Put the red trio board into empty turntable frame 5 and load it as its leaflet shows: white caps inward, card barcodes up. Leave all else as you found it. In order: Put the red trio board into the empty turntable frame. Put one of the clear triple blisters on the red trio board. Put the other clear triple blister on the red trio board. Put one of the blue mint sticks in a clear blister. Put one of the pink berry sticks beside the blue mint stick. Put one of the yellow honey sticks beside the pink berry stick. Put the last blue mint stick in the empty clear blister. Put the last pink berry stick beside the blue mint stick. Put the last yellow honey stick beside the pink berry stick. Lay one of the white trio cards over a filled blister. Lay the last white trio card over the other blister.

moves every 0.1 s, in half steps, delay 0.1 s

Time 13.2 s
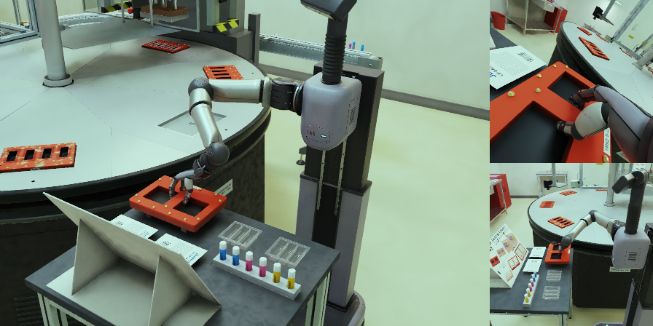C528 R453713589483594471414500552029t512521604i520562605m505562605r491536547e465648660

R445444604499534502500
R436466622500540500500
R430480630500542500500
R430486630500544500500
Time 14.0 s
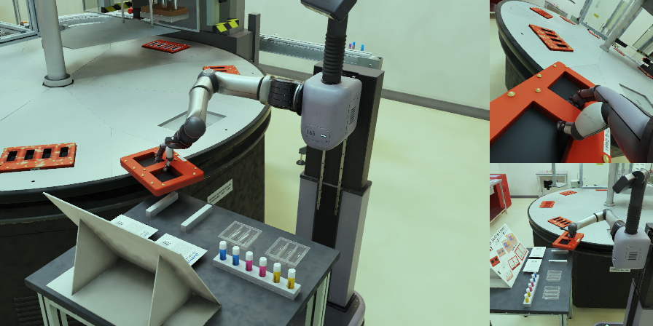C528 R432704625472594480443501582029t512521604i520562605m505562605r491536547e472652689

R466492647500548500500e544518575
R482494648500550500500e548516573
R493496650500550500500
R506496649502550501500
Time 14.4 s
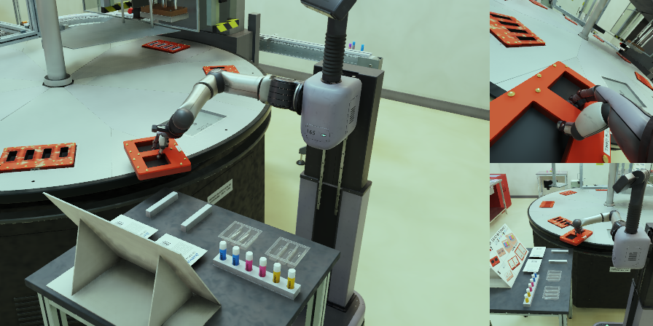C528 R426704648469594488466501594029t512521604i520562605m505562605r491536547e479654701

R518496650502550501500
R529498649502550501500
R537498647502550501500
R545500643502548501500e571496558
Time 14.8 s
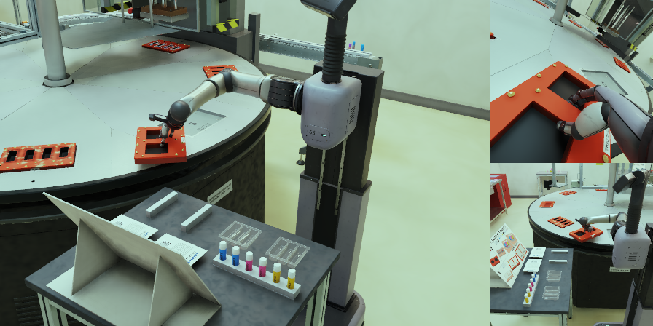C528 R428704672466594497493501600029t512521604i520562605m505562605r491536547e490658712

R552502641502548501500e571468555
R559502639500546500500e569446549
R563500637502546501500
R569500636502546501500
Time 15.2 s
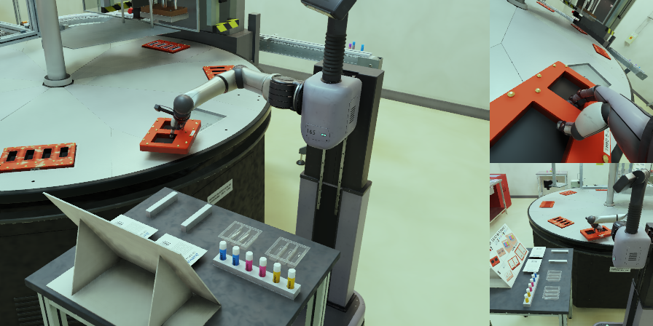C528 R435706695467594506519501598029t512521604i520562605m505562605r491536547e502652720

R571502633502546501500
R572502628501544498500e562416521
R568502616501540498500e552408514
R557498595501532498500
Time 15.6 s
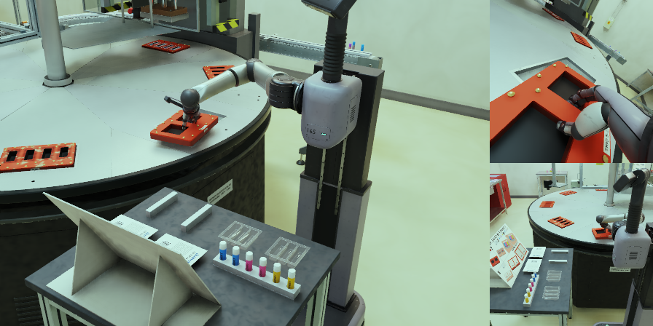C528 R446708717469594513542501591029t512521604i520562605m505562605r491536547e513644725

R543494567502524501500t506535484i498481494m500482494
R526494539
R514494518502508501500
R506494505
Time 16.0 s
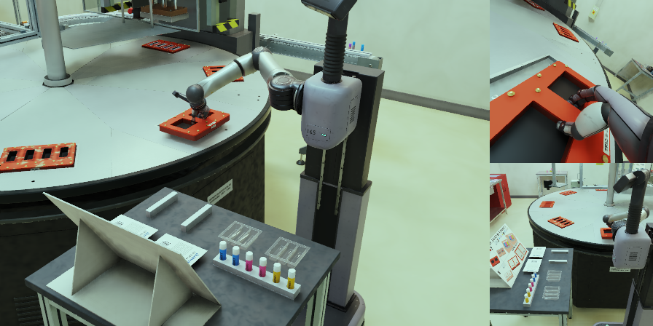C528 R452708728471594518553500585029t512521604i520562605m505562605r491536547e517640726

hold
hold
hold
hold
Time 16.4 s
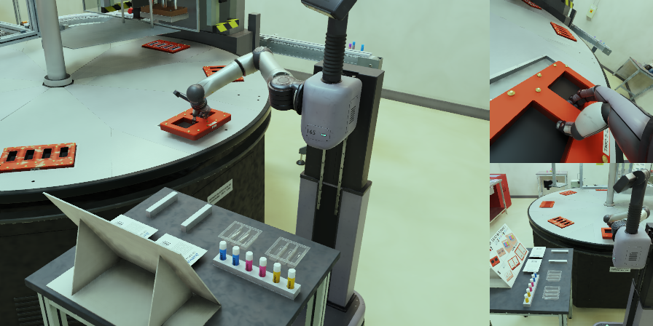C528 R452708728471594518554500584029t513521604i520562605m505562605r491536547e517640726

hold
hold
R502492494
hold
